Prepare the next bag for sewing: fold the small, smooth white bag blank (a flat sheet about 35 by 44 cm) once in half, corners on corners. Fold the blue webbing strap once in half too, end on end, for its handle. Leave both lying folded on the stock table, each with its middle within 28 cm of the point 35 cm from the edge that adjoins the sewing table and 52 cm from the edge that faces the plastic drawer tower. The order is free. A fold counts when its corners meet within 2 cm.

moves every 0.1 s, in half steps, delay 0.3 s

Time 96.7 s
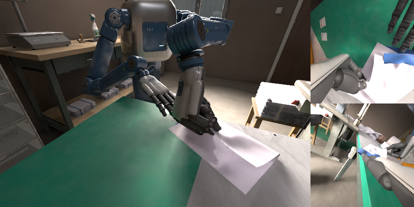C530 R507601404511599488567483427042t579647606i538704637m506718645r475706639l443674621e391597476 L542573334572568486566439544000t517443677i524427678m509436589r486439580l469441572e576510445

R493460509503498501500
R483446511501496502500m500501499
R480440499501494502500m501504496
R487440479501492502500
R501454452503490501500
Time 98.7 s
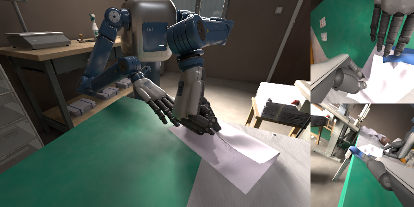C530 R503598388511599490574485434042t579647606i538704637m506718645r475706639l443674621e389591465 L542573334572568486566439544000t517443677i524427678m509436589r486439580l469441572e577510445

R501482504
R503470503
R506460500 L499498503
R509460496 L498502501
R513470490 L492512497
R515486488 L488520492
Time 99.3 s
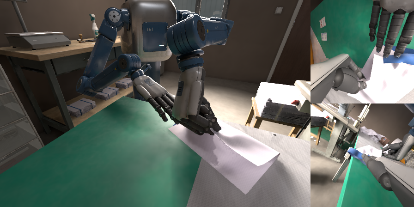C530 R504595388511599490574485434042t579647606i538704637m506718645r475706639l443674621e389590464 L542573334572568486566439544000t517443677i524427678m509436589r486439580l469441572e577510445

R512506487 L486528491
R508520488 L484530491
R502530495 L490530495
R497532499 L493524498498502501500
R497530503 L498514501
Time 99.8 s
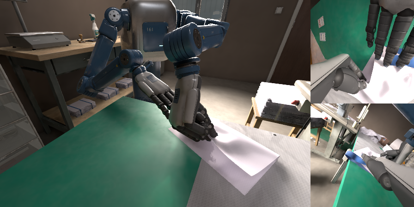C530 R506591385511599491574486434042t579647606i538704637m506718645r475706639l443674621e393589459 L539578332572568487566438543000t517443677i524427678m509436589r486439580l469441572e571511444

R499524503 L501506502
R499520503
R499516503
R501512502
R501506502
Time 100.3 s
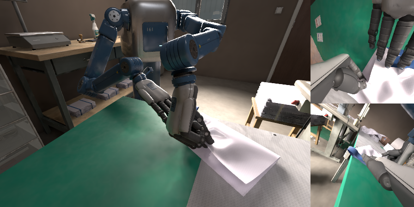C530 R506598384511599491574485434042t579647606i538704637m506718645r475706639l443674621e392590462 L538583331572568486566439543000t517443677i524427678m509436589r486439580l469441572e568514444

R501504502m500498502
Ri501499501
Rm500497503
Rm500497504
Ri500499502
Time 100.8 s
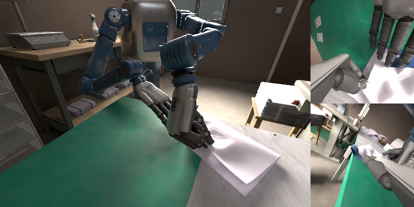C530 R506601384512599489574484434043t579647606i538704637m506719643r475706639l443674621e391591464 L538583331572568486566439543000t517443677i524427678m509436589r486439580l469441572e568514444

Rm500497504
Rm500496504
Rm500496504
Ri500499500m500496504
hold
